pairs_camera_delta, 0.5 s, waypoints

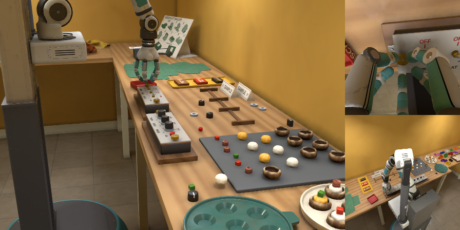R -116 -169 1814, -5 94 33, -73 19 -65, 33, tips 0 -24 147, 23 -8 146, 14 20 147, -14 20 147, -24 -7 147. Base. Camera 528, -1 -95 -32

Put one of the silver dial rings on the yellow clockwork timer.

position x=+0 y=+0 z=+0 grip=+125 thumb thumb_x=+0 thumb_y=-65 thumb_z=+0 index index_x=+85 index_y=-27 index_z=-13 middle middle_x=+38 middle_y=+53 middle_z=+0 ring ring_x=-38 ring_y=+52 ring_z=+0 little little_x=-85 little_y=-28 little_z=-14 | base forward=+0 left=+0 turn_left=+0.0
